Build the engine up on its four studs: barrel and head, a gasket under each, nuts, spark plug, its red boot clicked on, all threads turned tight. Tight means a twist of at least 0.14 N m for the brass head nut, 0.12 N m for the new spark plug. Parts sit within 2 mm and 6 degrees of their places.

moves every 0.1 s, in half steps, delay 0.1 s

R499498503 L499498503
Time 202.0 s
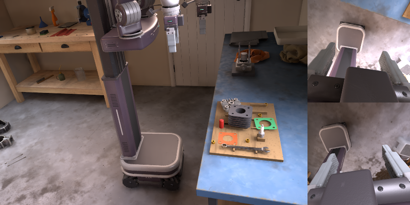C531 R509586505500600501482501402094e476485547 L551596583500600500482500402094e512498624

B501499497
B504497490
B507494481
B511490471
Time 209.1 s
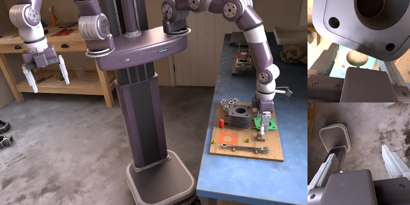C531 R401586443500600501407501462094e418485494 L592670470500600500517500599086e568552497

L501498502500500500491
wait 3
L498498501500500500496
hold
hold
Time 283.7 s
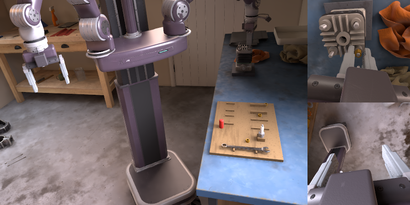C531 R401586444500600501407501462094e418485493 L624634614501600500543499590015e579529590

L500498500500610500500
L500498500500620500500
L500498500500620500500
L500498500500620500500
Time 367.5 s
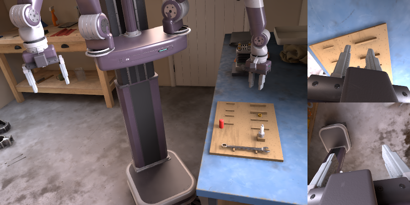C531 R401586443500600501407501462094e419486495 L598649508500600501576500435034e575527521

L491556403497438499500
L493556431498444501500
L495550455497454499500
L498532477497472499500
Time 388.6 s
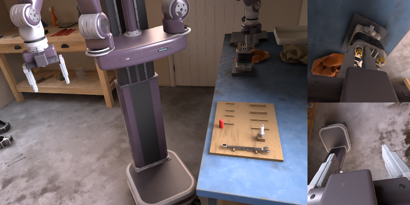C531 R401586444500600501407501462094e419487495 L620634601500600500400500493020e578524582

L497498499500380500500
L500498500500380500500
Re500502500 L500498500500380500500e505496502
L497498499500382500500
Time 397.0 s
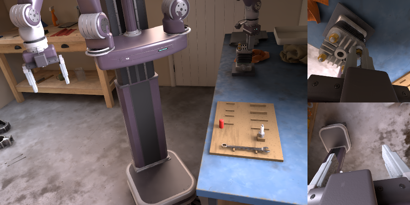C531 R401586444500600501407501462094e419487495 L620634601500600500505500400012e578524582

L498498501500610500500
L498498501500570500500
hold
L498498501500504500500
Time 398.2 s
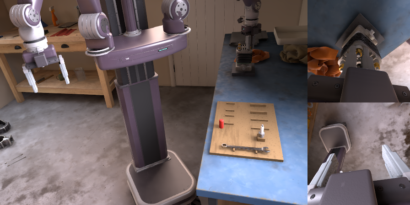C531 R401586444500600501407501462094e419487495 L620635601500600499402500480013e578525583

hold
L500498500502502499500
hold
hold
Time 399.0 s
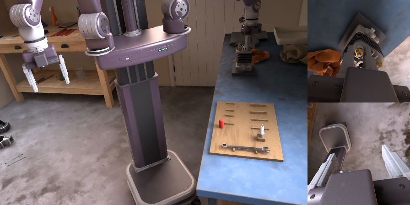C531 R401586444500600501407501462094e419487495 L620634601500600500401500485021e578525583

L492454471500476500523
L482464432500444500500
L475486394500414500500
L470500373500404500500
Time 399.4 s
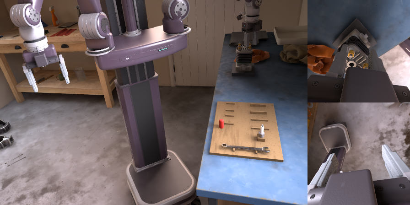C531 R401586444500600501407500462094e419487495 L617628591501600500409501458044e576518578

L471504368498408501500
L471508368498420501500
L469510369499430503500
L469512371498440501500
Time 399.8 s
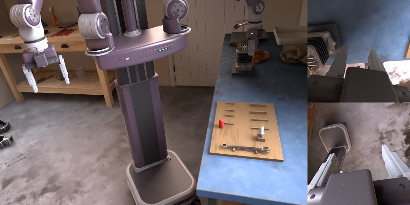C531 R401586443500600501407500462094e419487495 L611629564501600501452501412044e574513562

L469514371498446501500
L471514368498450501500
L471514368498450501500
L471514370497450499500
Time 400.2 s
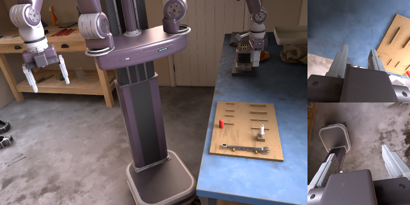C531 R401586443500600501407500462094e419487495 L605632537500600501489501401044e573513545

L471512370497450499500
L471512370498450501500
L471514368498448501500
L471514368497448499500
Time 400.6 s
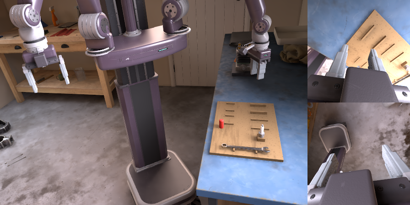C531 R401586443500600501407500462094e419487495 L598635509500600501526501403044e570516527

L471514370497450499500
L471512370496450499500
L471514370496450499500
L471514370498448501500
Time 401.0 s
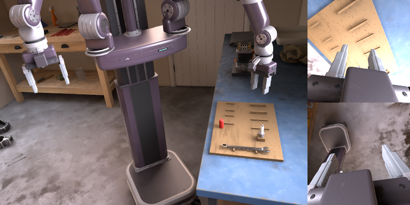C531 R401586443500600501407501462094e419487495 L592638482500600501559500420044e564522511

L474516371498448501500
L475528380497444499500
L478540395497442499500
L484550425497444499500
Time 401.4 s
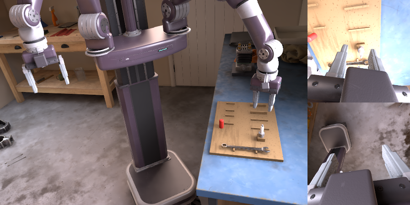C531 R401586443500600501407501462094e419487495 L586643456500600501586501449044e559533496

L490550453497452499500
Re499502498 L495532479497472499500e500534481
hold
hold
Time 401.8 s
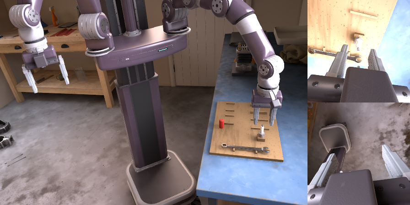C531 R401586443500600501407501462094e419487495 L584651447500600501597500474044e557546490

L501500502
L501502502498500501490
L501520502498502501500
L499540503500506500500
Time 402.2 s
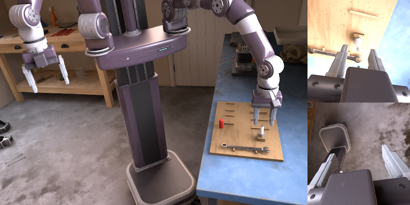C531 R401586443500600501407501462094e419487495 L584652447500600500597500474035e557546489

L499548503500506500500
L499544503
L499538503
L499530503499502498500
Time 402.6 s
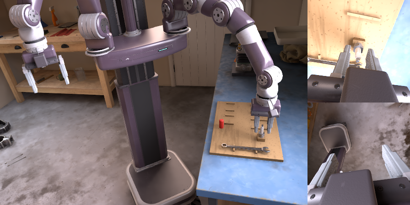C531 R401586443500600501407501462094e419487495 L584662447500600500596500471034e558554489

L499518503
hold
hold
L501496502498500501466
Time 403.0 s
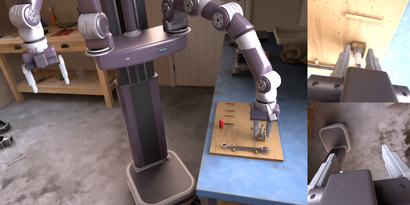C531 R401586443500600501407501462094e419487495 L584665447500600500596500471034e557558489

hold
L501498502500500500500
hold
hold
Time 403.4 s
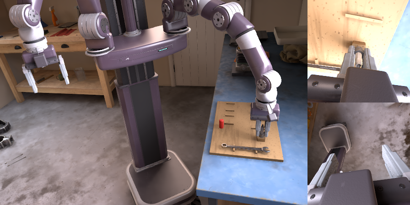C531 R401586443500600501407501462094e419487495 L584665448500600500596500471020e558558489

hold
L499468503
L499436504
L501408515500496500500
L504398530501490502500
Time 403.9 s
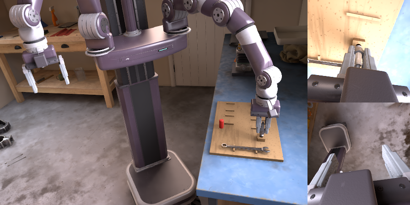C531 R401586443500600501407501462094e419487495 L584659448500600500596499471020e557552489

L509410562501480502500
L514432595503470501500
L518454619503464501500
L521468626503460501500
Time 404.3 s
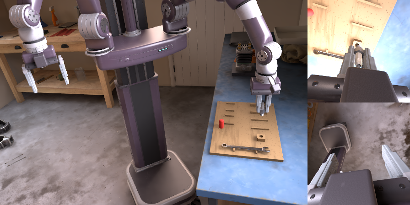C531 R401586443500600501407501462094e419487495 L586642459500600499599500484020e559531496

L522476630502458499500
L520476631502458499500
L520476631503460501500
L520476631503460501500
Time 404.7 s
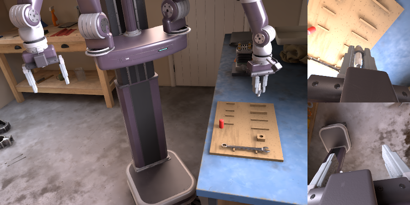C531 R401586443500600501407501462094e419487495 L591636485500600499599500513020e564519511

L520476631502458499500
L520476629502458499500
L520476629502458499500
L520476629503460501500
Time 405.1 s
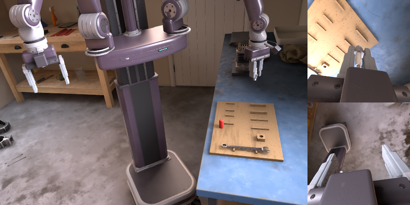C531 R401586443500600501407501462094e419487495 L596631512500600499591500541020e568512527

L519476631503460501500
L520476631502458499500
L520478631502458499500
L520478629502458499500
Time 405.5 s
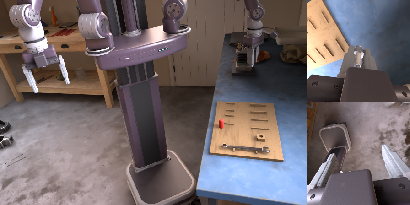C531 R401586443500600501407501462094e419487495 L601627538500600499575500566020e570507545

L520476629502458499500
L522476628503456501500
L521482626503452501500
L520488624503448501500
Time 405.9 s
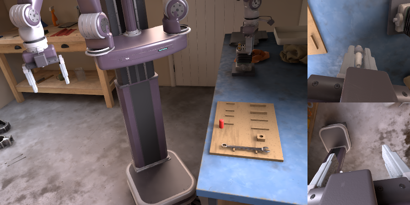C531 R401586444500600501407501462094e419487495 L606622565500600499552501585020e570506561

L519496621502442499500
L520502616502434499500
L519506614504430499500
L517512609502432499500
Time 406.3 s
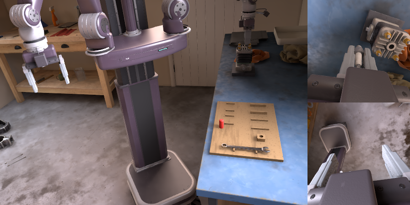C531 R401586444500600501407501462094e419487495 L611621590500600499513501599020e571509575

L514518588502452499500
L510522564502476499500
L504514535502490499500
hold
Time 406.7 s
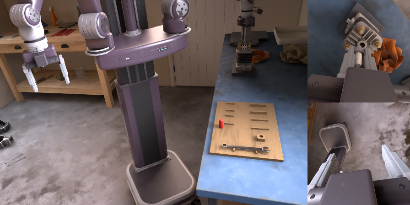C531 R401586444500600501407501462094e419487495 L615625608500600499478501598020e573517586

hold
hold
hold
hold
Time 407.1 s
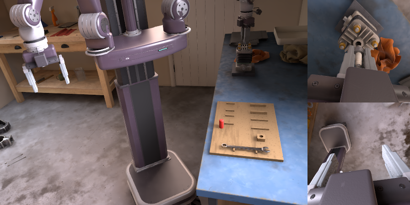C531 R401586444500600501407501462094e419487495 L615626610501600500477500597020e573518587

hold
L499498498
hold
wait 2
L497510499
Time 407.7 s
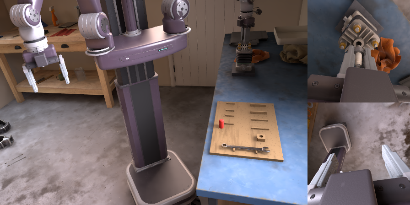C531 R401586444500600501407501462094e419487495 L615626610501600500477501597020e573518587

L497524499
L497524499
L497516499
L499510498
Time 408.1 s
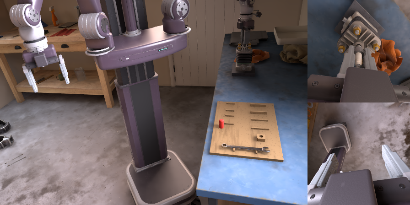C531 R401586444500600501407501462094e419487495 L615630610500600499477501597020e574520587

L497508499
L497504499
hold
hold
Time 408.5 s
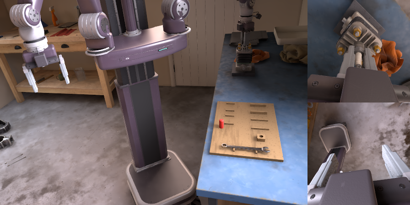C531 R401586444500600501407501462094e419487495 L615631609501600500477500597020e575521588

L498500501500550500500
L498500501500598500500
L498498501502620499500
L498498501500622500500
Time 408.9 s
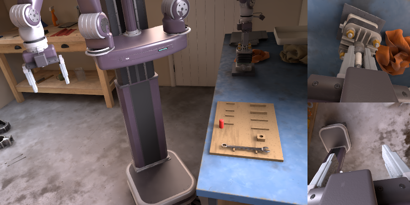C531 R401586444500600501407501462094e419487495 L615632609500600500521500598020e575522588

L499498498500622500500
L497498499500622500500
L498498501500622500500
L498498501500620500500
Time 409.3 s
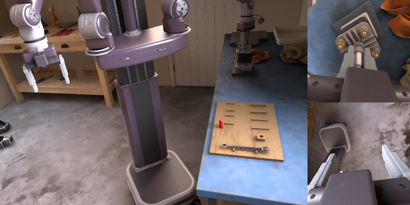C531 R401586444500600501407501462094e419487495 L615632609500600500589500545020e575522587

L498498501500620500500
L497498499499622498500
L497498499500622500500
L497498499500622500500
